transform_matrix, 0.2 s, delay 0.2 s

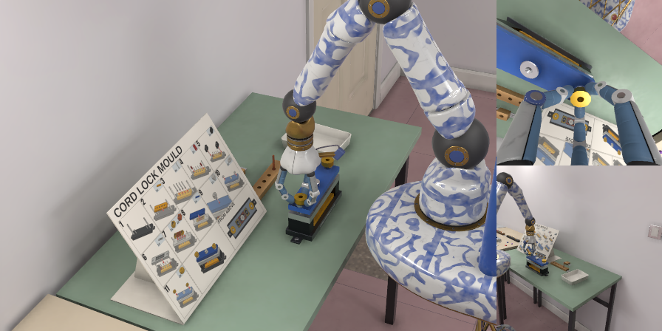R 406 24 114, -1 0 -100, -2 100 0, 25, tips 0 -18 146, 19 8 147, -19 12 146. Base. Camera -193 1316 1209, 41 -71 -57, -88 -46 -5
matrix: -1.000 -0.017 -0.006 0.406 -0.017 1.000 0.002 0.024 0.006 0.002 -1.000 0.114; gripper: 0.025; thumb: 0.000 -0.018 0.146; index: 0.019 0.008 0.147; middle: -0.019 0.012 0.146
base: 0.000 0.000 0.000

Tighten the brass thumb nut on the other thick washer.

matrix: -0.597 0.802 0.002 0.408 0.802 0.597 0.006 0.024 0.003 0.005 -1.000 0.114; gripper: 0.010; thumb: 0.000 -0.006 0.140; index: -0.003 0.003 0.136; middle: -0.002 0.001 0.138
